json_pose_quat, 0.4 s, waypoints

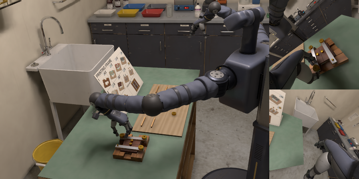R 537 -247 293, 0 0 -100, 100 0 0, 96, tips 15 -12 123, 21 106 124, 4 106 125, -13 107 122, -28 104 102. L 354 581 57, 0 0 -100, 77 64 0, 30, tips 16 -24 124, 24 -69 125, 6 -69 125, -10 -42 57, -22 -41 52. Base. Camera -607 1228 966, 68 -54 -50, -65 -75 -8
{"right": {"position": [0.537, -0.247, 0.293], "rotation": [0.000, -0.707, -0.707, 0.000], "gripper": 0.096, "thumb": [0.015, -0.012, 0.123], "index": [0.021, 0.106, 0.124], "middle": [0.004, 0.106, 0.125], "ring": [-0.013, 0.107, 0.122], "little": [-0.028, 0.104, 0.102]}, "left": {"position": [0.354, 0.581, 0.057], "rotation": [0.000, -0.424, -0.906, 0.002], "gripper": 0.030, "thumb": [0.016, -0.024, 0.124], "index": [0.024, -0.069, 0.125], "middle": [0.006, -0.069, 0.125], "ring": [-0.010, -0.042, 0.057], "little": [-0.022, -0.041, 0.052]}, "base": [0.000, 0.000, 0.000]}

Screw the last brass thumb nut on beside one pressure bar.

{"left": {"position": [0.354, 0.580, 0.060], "rotation": [0.000, -0.422, -0.907, 0.002], "gripper": 0.034, "thumb": [0.015, -0.022, 0.124], "index": [0.024, -0.070, 0.125], "middle": [0.006, -0.071, 0.125], "ring": [-0.010, -0.041, 0.065], "little": [-0.021, -0.040, 0.056]}}
